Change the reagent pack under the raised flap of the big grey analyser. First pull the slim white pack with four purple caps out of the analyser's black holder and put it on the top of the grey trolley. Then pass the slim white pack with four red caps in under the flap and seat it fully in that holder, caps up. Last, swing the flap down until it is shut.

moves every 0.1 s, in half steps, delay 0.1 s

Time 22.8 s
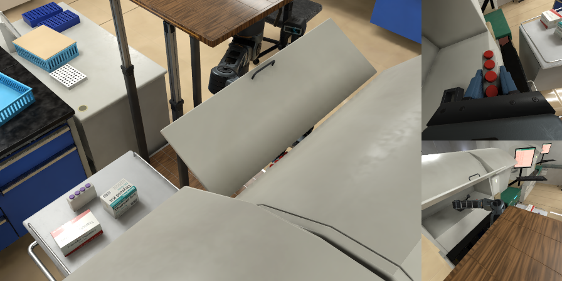C546 R561790499446547430430521568036e511758578

R589492484476500472500e560494488
R578490487478500473500e551504489
R564492488481500476500e540514490
R536494494489500485500
R513496500
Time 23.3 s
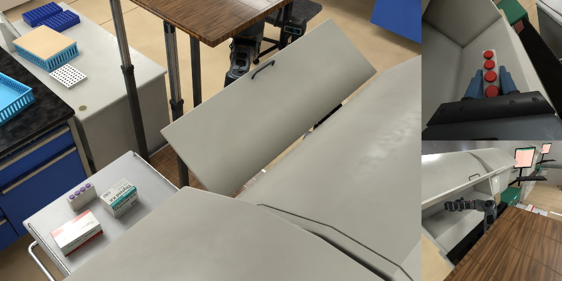C546 R580789495456544422437547562036e523759575

R499496502498500499500
hold
R502496501
R519496484
R536498467
R545498461
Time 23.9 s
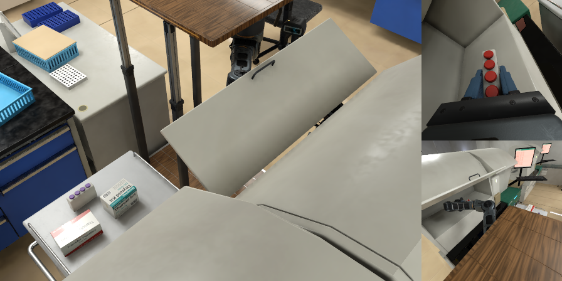C546 R583789492456544422437547562036e528760574

R539498465499500502500
R530502473504498506500
R522504482507498509500
R514504490509500510500
R508506497509500510500
